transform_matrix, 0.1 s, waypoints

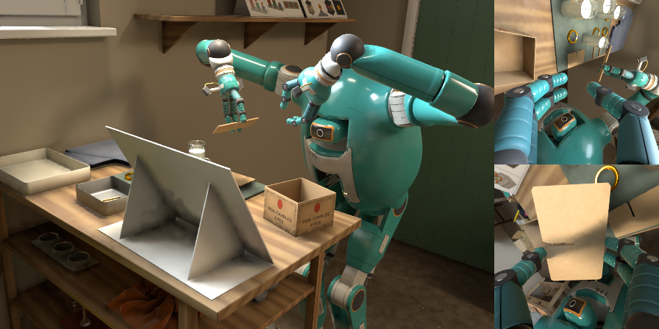R 401 -132 218, 6 52 -85, -35 -79 -50, 76, tips 0 -50 146, 12 44 147, -12 44 147. L 441 116 303, -5 -71 -70, 12 -70 71, 26, tips 0 23 145, 12 -21 147, -12 -21 147. Base. Camera 1279 912 546, -63 -71 -32, -76 65 4
right matrix: 0.936 -0.347 0.057 0.401 -0.326 -0.792 0.516 -0.132 -0.134 -0.502 -0.854 0.218; gripper: 0.076; thumb: 0.000 -0.050 0.146; index: 0.012 0.044 0.147; middle: -0.012 0.044 0.147
left matrix: 0.992 0.120 -0.047 0.441 0.051 -0.699 -0.713 0.116 -0.118 0.705 -0.699 0.303; gripper: 0.026; thumb: 0.000 0.023 0.145; index: 0.012 -0.021 0.147; middle: -0.012 -0.021 0.147
base: 0.000 0.000 0.000

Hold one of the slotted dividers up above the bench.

right matrix: 0.996 -0.088 -0.021 0.398 -0.055 -0.774 0.630 -0.038 -0.072 -0.627 -0.776 0.231; gripper: 0.062; thumb: 0.000 -0.044 0.146; index: 0.012 0.040 0.147; middle: -0.012 0.040 0.147
left matrix: 0.992 0.117 -0.045 0.442 0.050 -0.699 -0.713 0.117 -0.115 0.705 -0.700 0.303; gripper: 0.027
